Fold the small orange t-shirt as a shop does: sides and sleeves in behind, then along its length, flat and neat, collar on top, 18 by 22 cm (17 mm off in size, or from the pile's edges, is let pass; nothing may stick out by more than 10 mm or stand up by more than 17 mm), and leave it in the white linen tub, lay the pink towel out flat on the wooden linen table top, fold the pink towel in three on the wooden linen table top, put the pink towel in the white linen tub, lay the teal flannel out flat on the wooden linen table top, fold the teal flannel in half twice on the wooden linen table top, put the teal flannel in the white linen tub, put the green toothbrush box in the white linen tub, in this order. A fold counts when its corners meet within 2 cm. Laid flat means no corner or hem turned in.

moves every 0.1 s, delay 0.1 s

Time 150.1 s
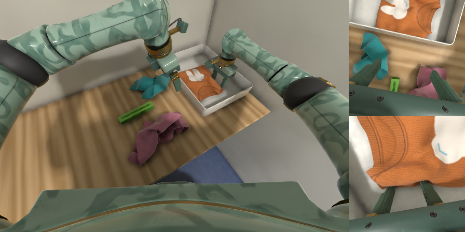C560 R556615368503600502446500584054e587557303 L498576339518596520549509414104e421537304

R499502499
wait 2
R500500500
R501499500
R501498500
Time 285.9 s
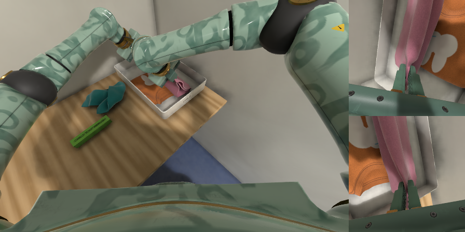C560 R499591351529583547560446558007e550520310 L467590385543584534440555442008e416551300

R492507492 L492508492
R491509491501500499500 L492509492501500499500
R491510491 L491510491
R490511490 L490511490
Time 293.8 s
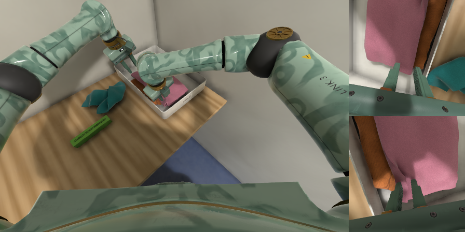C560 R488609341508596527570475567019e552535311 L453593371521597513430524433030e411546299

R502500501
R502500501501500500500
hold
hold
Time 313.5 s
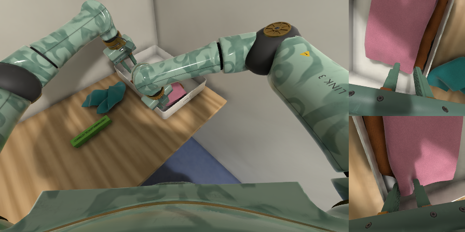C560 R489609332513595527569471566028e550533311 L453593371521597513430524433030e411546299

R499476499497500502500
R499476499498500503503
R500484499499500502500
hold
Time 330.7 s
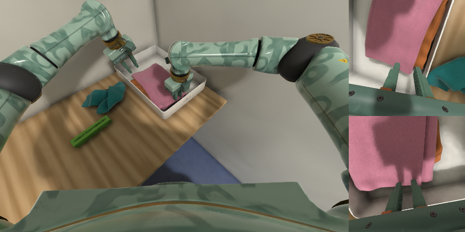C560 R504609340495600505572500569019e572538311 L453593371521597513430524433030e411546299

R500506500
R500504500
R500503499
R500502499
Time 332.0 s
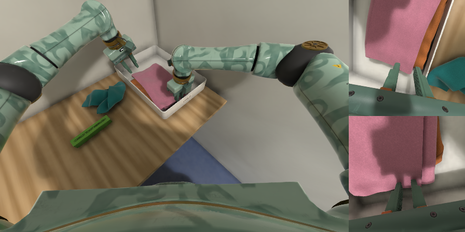C560 R506613343495600505572500569019e573541310 L453593371521597513430524433030e411546299

hold
hold
R501501500
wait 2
R499501498
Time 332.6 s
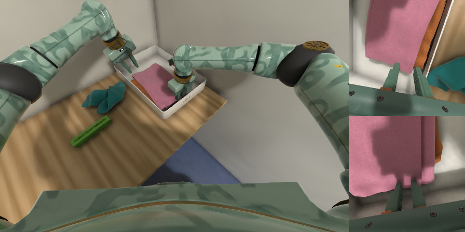C560 R506613343495600505572500569019e573541310 L453593371521597513430524433030e411546299

R497501497
R496501496
R496500495
R496500495
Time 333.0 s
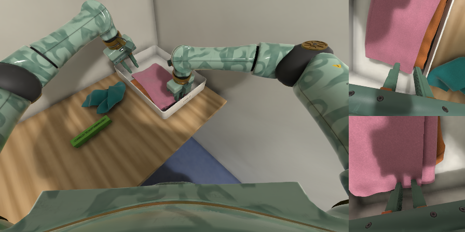C560 R505613342495600505572500569019e573541310 L453593371521597513430524433030e411546299

R496500496
R498496497
R499491498
R498485499
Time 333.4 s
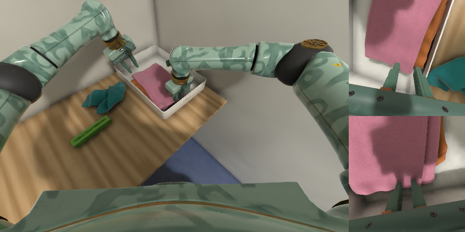C560 R504611341495600505572500569019e572540310 L453593371521597513430524433030e411546299

R497482499
R498487500
hold
R500499500
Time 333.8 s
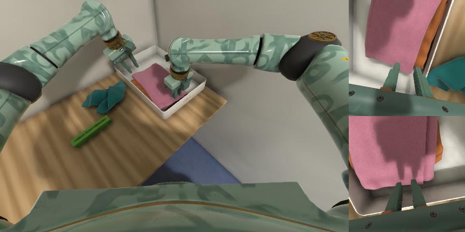C560 R503606341495600505572500569019e572537311 L453593371521597513430524433030e411546299

R500499499
R500500499
R500504499
R499508500
R499508500
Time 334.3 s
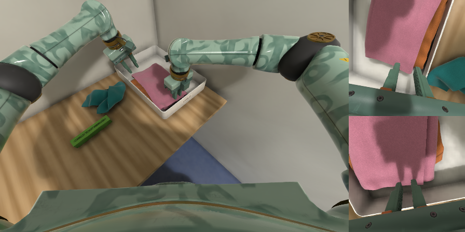C560 R503607341495600505572500569019e572537311 L453593371521597513430524433030e411546299

R500507499
R501503501
R503500502
R503499503
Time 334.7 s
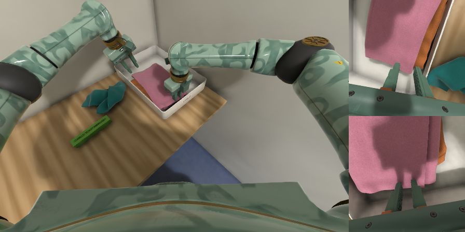C560 R503610341495600505572500569019e571539311 L453593371521597513430524433030e411546299

R504500503
R504500503
R503499502
hold
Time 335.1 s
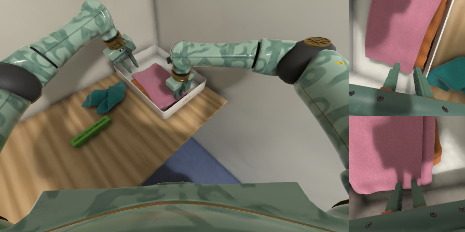C560 R505610343495600505572500569019e572539311 L453593371521597513430524433030e411546299

R501499500
hold
hold
R503495501500500500505
R506492502500500500515
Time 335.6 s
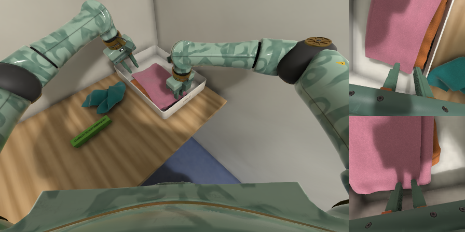C560 R505609343495600505572500569021e573539311 L453593371521597513430524433030e411546299

R508495504498500502500
R509502505497500503500
R507508504497500503500
R503510501
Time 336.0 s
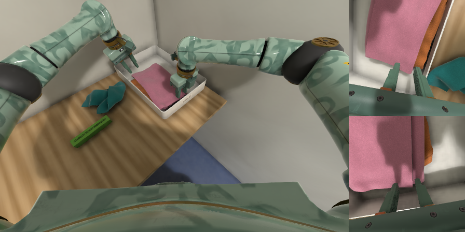C560 R509609345492600502572504569034e575539310 L453593371521597513430524433030e411546299

R500510499499500501500
R499508499500500501495
R499504499
R499501498499500500494
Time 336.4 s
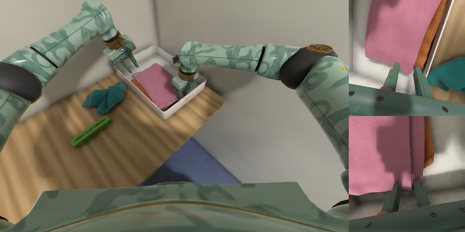C560 R509613345490600501572506569029e576542310 L453593371521597513430524433030e411546299

R498500497499500501500
R498501497499500502495
R498501497498500502500
R498500498
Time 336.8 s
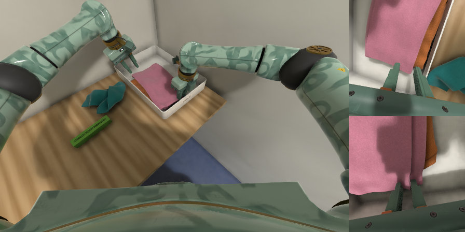C560 R508613344489599499572509569019e576543309 L453593371521597513430524433030e411546299

R498500498499500501500
hold
hold
R499499499504500495500
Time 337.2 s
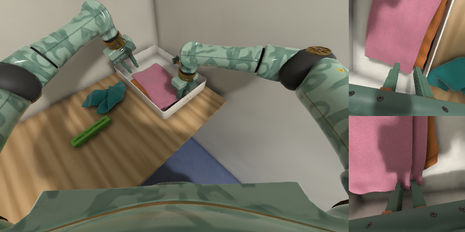C560 R508613344488599498572510569019e576543309 L453593371521597513430524433030e411546299

R499499499509500491500
R500498499511500489500
R500498500511500488500
R500498500510500489500
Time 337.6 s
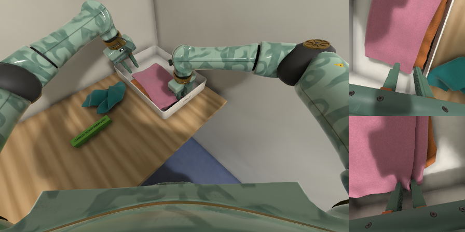C560 R507612344500599510572493569018e573540310 L453593371521597513430524433030e411546299

R500498499508500491500
R500498499504500495500
hold
hold
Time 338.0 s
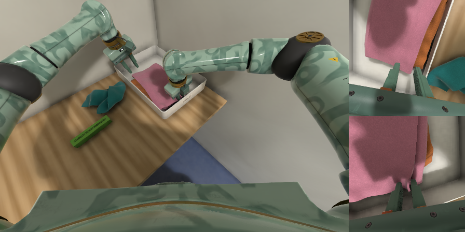C560 R507612344511597520570479568018e568537311 L453593371521597513430524433030e411546299

R500500500
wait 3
R500501499
hold
hold
R500500500
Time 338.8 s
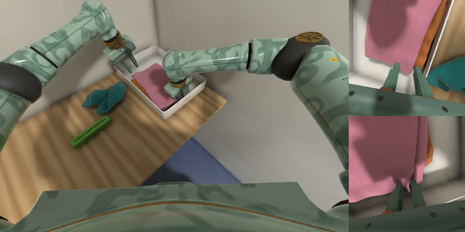C560 R507612344511597520571479568018e568537311 L453593371521597513430524433030e411546299

hold
R499500499500500500495
R499501498499500501500
R498501498499500501497
R498501498
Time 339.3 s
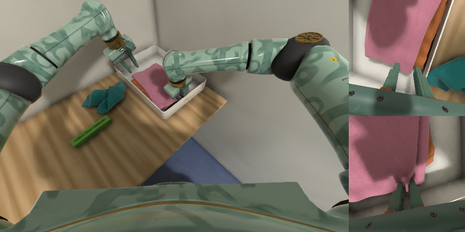C560 R507612343510598519571480568010e568537311 L453593371521597513430524433030e411546299

R498501498500500501495
R499501498500500500495
R499500498
hold
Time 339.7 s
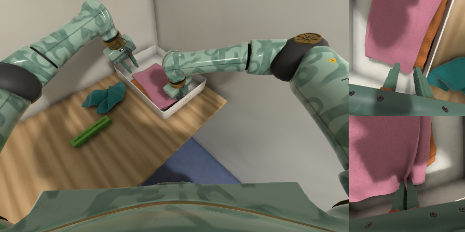C560 R506612343509598519571480568003e568537311 L453593371521597513430524433030e411546299

hold
hold
R501496499498500503500
R501491499495500505500
R503488500493500507500
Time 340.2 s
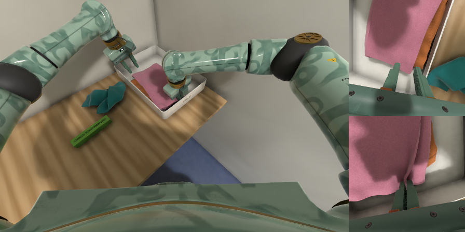C560 R506612342508598518571482568003e568537311 L453593371521597513430524433030e411546299

R504487502493500508500
R506490504492500509500
R507494505492500508500
R507497505493500507500
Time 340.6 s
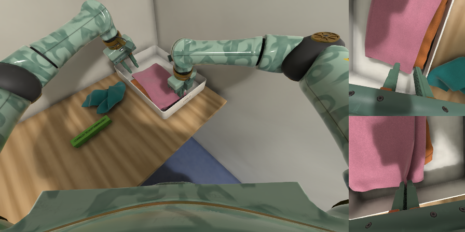C560 R508607343497600507572498569003e575537311 L453593371521597513430524433030e411546299

R506498505495500506500
R506499504496500505500
R506499504497500503500
R504500502498500502500
